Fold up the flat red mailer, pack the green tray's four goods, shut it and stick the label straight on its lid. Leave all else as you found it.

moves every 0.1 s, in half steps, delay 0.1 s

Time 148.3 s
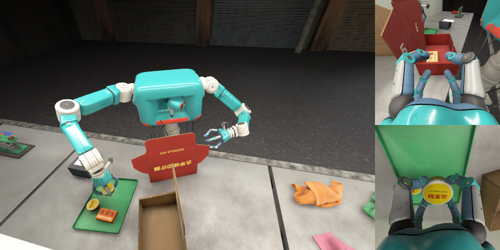C538 R400682362500600499560499420047t500470623i530500623m500531623r470500623e357609414 L526667425405522478469432567043t500528623i529500623m500471623r471500623e596670505

R517478609502494499500e459472538
R523494617502494499500e466478534
R531498615502494499500e477482526
R546498609502492499500e497492506
R564498600500488500500
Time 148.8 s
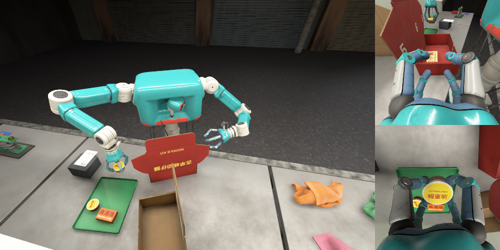C538 R407677391501600499564499423047t500470623i530500623m500531623r470500623e347601424 L525668425405522478469432567043t500528623i529500623m500471623r471500623e596671505

R582500583501486502500
R594502570503486501500
R604500556502486499500
R609498544500486500500e602506441
R611500539500486500500e615502448
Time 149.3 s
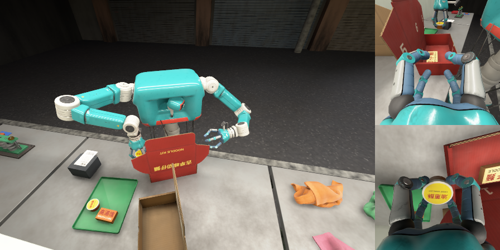C538 R432678410500600499573499432047t500470623i530500623m500531623r470500623e360602413 L525667425405522478469432566043t500528623i529500623m500471623r471500623e596670505

R612500536500486500500
R612500536500486500500
R610500537502486499500
R607500536501486497500
R598500532499488498500
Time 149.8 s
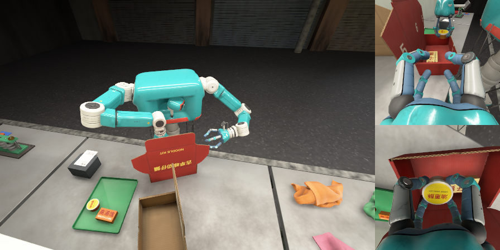C538 R460679418500600500581500441047t500470623i530500623m500531623r470500623e393605403 L525667425405522478469432567043t500528623i529500623m500471623r471500623e596671505

R579498526500490500500e584500505
R556498520500492500500e560500507
R528498510
hold
R498498501499500498500
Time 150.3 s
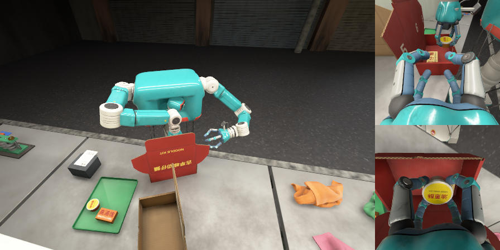C538 R479679424500600500585500448047t500470623i530500623m500531623r470500623e413606403 L526667425405522478469432567043t500528623i529500623m500471623r471500623e596670505

hold
R499502503
R498530501
R500562500
R500580500
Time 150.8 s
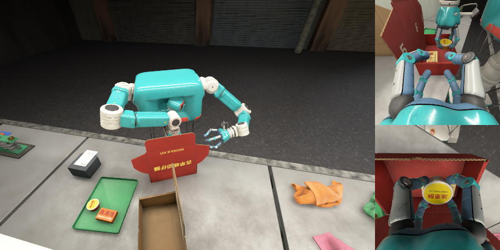C538 R479684424501600500585499448047t500470623i530500623m500531623r470500623e413608403 L525667425405522478469432567043t500528623i529500623m500471623r471500623e596671505

R501582502
R501570502
R501554502
R500538500e508520502
R499526503
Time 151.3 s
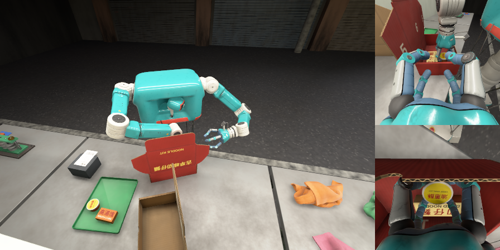C538 R479703424500600500585499448047t500470623i530500623m500531623r470500623e415621403 L525667425405522478469432567043t500528623i529500623m500471623r471500623e596671505

R498512501
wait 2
R500500500t500505498i493499498m500492498r508499498
R500498500t500499500i499500500m500499500r500500501
Rt500498500i501500500m500501500r499500500
R498490501t500498500i503500500m500503500r497500500
R498466501t500497500i504500500m500504500r496500499
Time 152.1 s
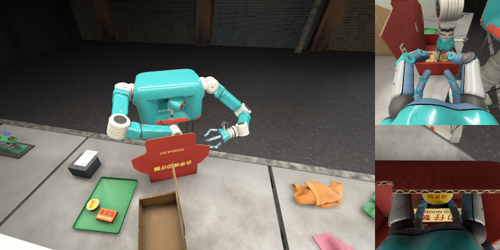C538 R479705424501600499585499448050t500468623i531500623m500532623r468500624e416622403 L525667425405522478469432567043t500528623i529500623m500471623r471500623e596671505

R501436497t500493500i508500500m500508500r492500500
R504410486t500485500i515500500m500515500r485500500
R500398475t500480500i520500500m500520500r480500500
R474406468500506500500t500484500
R442426467500510500500i510500500
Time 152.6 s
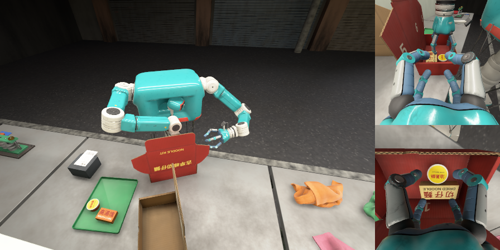C538 R479685420501600499585499448086t500450623i549500623m500549624r451500624e413612403 L526667425405522478469432567043t500528623i529500623m500471623r471500623e596671505

R411458468500514500500e407466499
R390484472501516502500e392476505
R383496476501518502500
R381498477500518500500
R383498476500518500500
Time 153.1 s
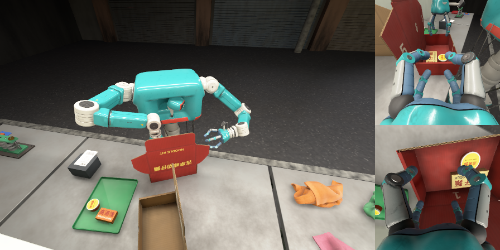C538 R452678412501600500577499436097t500445623i555500623m500555623r445500623e386603404 L525667425405522478469432567043t500528623i529500623m500471623r471500623e596670506

R382498474500518500500
R384498469500518500500
R389496461500518500500e403488560
R400496444501516502500e424488554
R416498422501514502500e452498537
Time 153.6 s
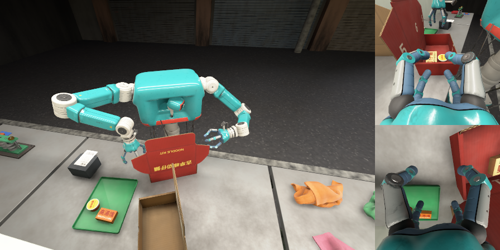C538 R420677403501600500565499424097t500445623i555500623m500555623r445500623e355602417 L525668425405522478469432567043t500528623i529500623m500471623r471500623e596671505

R438498404500512500500e481506515
R460498390498510501500e509510491
R481498383498508501500e532512472
R495498380498506501500
R502498379498504501500
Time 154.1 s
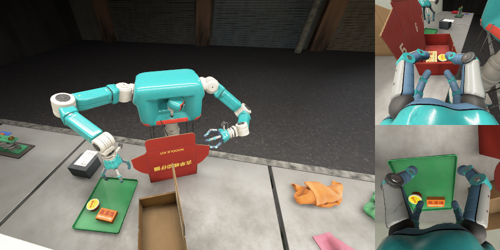C538 R408678375501600500557500418097t500445623i555500623m500555623r445500623e352603419 L525668425405522478469432567043t500528623i529500623m500471623r471500623e596671505

R501502382498504501500
R488516388
R473528397498502501500
R462536423
R460536451
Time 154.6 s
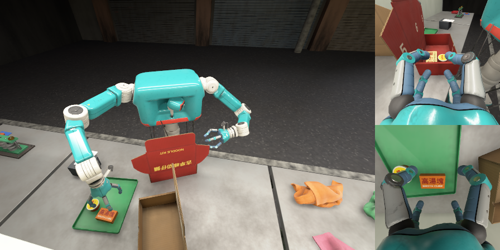C538 R404683345501600501555500417097t500445623i555500623m500555623r445500623e369612408 L525667425405522477469432566043t500528623i529500623m500471623r471500623e596671505

R473522476
hold
hold
hold
hold
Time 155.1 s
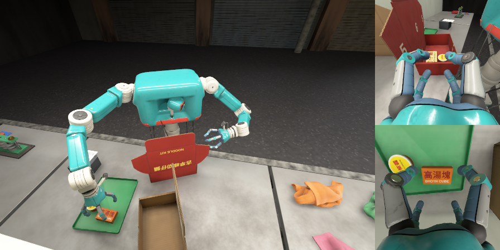C538 R399687340500600500555500416097t500445623i555500623m500555623r445500623e373617406 L525667425405522478469432567043t500528623i529500623m500471623r471500623e596671505

hold
hold
R501496502
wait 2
R500522500t500507500i496500500m500496500r504500500e505506502
R500548500t500508500i495500500m500495500r505500500
R500558500t500506500m500495500r505500500
R501554502t500501500i495500500m500495500r505500500
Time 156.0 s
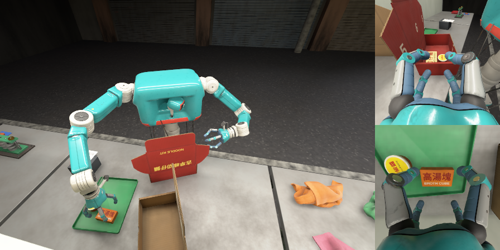C538 R400692340500600500555500416089t500450623i553500623m500553623r447500623e374619405 L525667425405522478469432567043t500528623i529500623m500471623r471500623e596670505

R501540502i495500500m500495500r505500500
R501528502t500500501i495500500m500495500r505500500
R500520500t500502500i495500500m500495500r505500500
R500518500t500503500i495500500m500495500r505500500
R501510502t500503500i495500500m500495500r505500500
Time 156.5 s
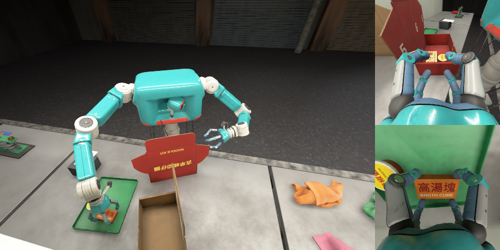C538 R400703340500600500555500416081t500452623i546500623m500546623r454500623e377626405 L525667425405522478469432566043t500528623i529500623m500471623r471500623e596671505

Rt500504500i495500500m500495500r505500500
Rt500505500i500500499m500499500r505500500
Rt500505500i501500500m500501500r500500501
Rt500503499i494500499m500494499r505500499
R499494503t500506499i486500498m500487498r512500498
R498478501t500510498i482500497m500481496r518500496
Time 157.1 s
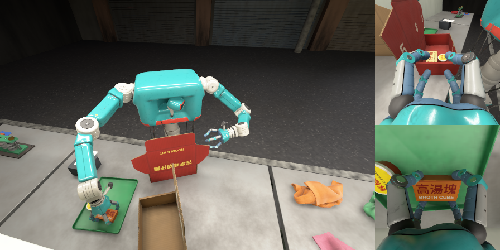C538 R400705340500600500555500416073t500456623i543500623m500543623r459500623e378627405 L525667425405522478469432567043t500528623i529500623m500471623r471500623e596671505

R498462501i484500498m500483497r516500497
R501454502
R501458502
R499474503t500510499i485500497m500485497
hold
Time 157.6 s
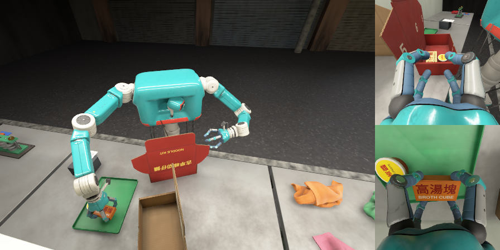C538 R400696340500600500555500416070t500457623i541500623m500540623r461500623e375623405 L525667425405522478469432567043t500528623i529500623m500471623r471500623e596671505

R500496500
R500496500
R501490502
R499458503e492474502
R499426507e484454504
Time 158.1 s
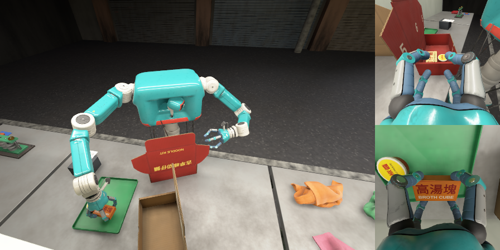C538 R400695340500600500555500416070t500457623i541500623m500540623r461500623e375622405 L525668425405522478469432566043t500528623i529500623m500471623r471500623e596671505

R502414538500498500500e455438517
R505422570500496500500
R507450598500494500500
R512480616502494499500
R514494621502492499500
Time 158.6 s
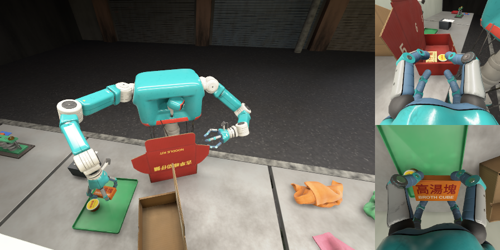C538 R401677356500600499558499418070t500457623i541500623m500540623r461500623e361608412 L525667425405522478469432567043t500528623i529500623m500471623r471500623e596670506

R515498623502492499500e446474544
R518500624502492499500
R526498622502490499500
R540498614502488499500
R556500606502486499500
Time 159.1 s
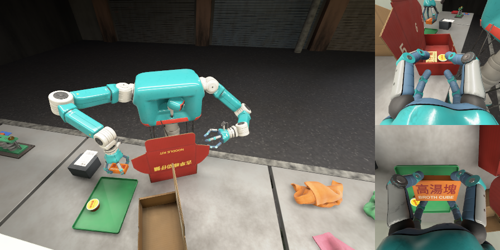C538 R407677389501600499564499423069t500457623i541500623m500540623r461500623e348602423 L525667425405522478469432567043t500528623i529500623m500471623r471500623e596671505

R576500593500482500500
R591500578501480502500e564498450
R603502563503480501500
R609502548502480499500
R610500541500480500500
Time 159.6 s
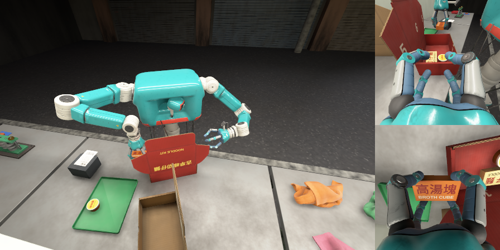C538 R431678410500600500576500435069t500457623i541500623m500540623r461500623e360602414 L526667425405522478469432567043t500528623i529500623m500471623r471500623e596671505

R606500539500480500500
R589500532500484500500
R567500523499488498500e570502483
R534498514499492498500
hold
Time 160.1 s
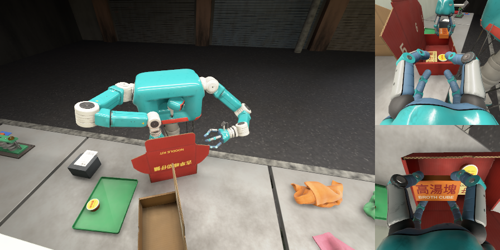C538 R455679418500600499585499447069t500457623i541500623m500540623r461500623e386605403 L526667425405522478469432567043t500528623i529500623m500471623r471500623e596671505

hold
hold
R500532500
R502566499
R500582500m499485498
